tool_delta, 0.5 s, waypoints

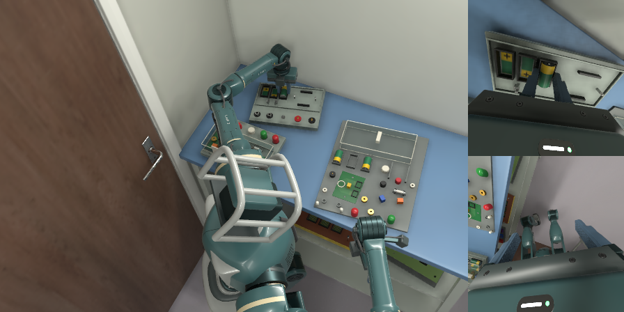R 165 1374 503, 0 100 0, 15 0 -99, 110. L -32 1575 1305, 0 100 0, 97 0 -25, 29. Base. Camera 2477, -13 84 53, 99 15 0

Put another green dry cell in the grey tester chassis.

R500500500 L500500494500500500501 B500500500
